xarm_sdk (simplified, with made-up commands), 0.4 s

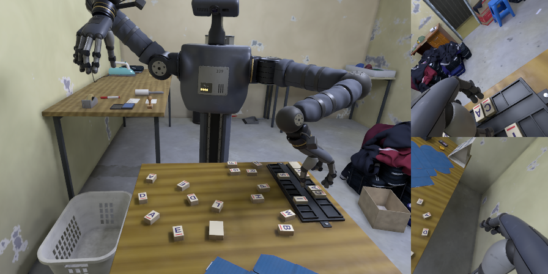R 478 -273 367, 0 0 -100, 100 0 0, 96, tips 15 -12 123, 21 106 124, 4 106 125, -13 107 122, -28 104 102. L 474 356 57, 0 0 -100, 24 -97 0, 53, tips 15 -13 125, 24 -81 125, 6 -81 126, -10 -40 64, -21 -39 57. Base. Camera 1180 111 465, -92 -12 -38, -14 99 3
right.set_servo_cartesian([477.7, -273.4, 366.8, 179.9, 0.0, 90.1])
right.set_gripper_position(850)
right.move_thumb(15.0, -12.0, 123.1)
right.move_index(21.1, 105.6, 124.2)
right.move_middle(4.0, 106.3, 125.3)
right.move_ring(-12.5, 106.7, 121.6)
right.move_little(-28.1, 104.4, 102.2)
left.set_servo_cartesian([473.7, 356.0, 56.9, 179.9, -0.1, 14.1])
left.set_gripper_position(472)
left.move_thumb(15.1, -12.5, 124.5)
left.move_index(23.6, -80.6, 125.3)
left.move_middle(6.4, -81.0, 125.6)
left.move_ring(-9.9, -40.5, 63.8)
left.move_little(-21.2, -39.0, 57.2)
base.move(0.0, 0.0, 0.0)

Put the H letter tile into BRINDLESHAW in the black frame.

right.set_servo_cartesian([478.0, -273.7, 366.6, 180.0, 0.0, 90.0])
left.set_servo_cartesian([527.3, 290.3, 60.7, 179.9, 0.1, 15.5])
left.set_gripper_position(474)
left.move_thumb(15.2, -12.7, 124.5)
left.move_index(23.6, -80.9, 125.3)
left.move_middle(6.3, -81.1, 125.6)
left.move_ring(-10.0, -40.5, 65.6)
left.move_little(-20.7, -39.3, 58.9)
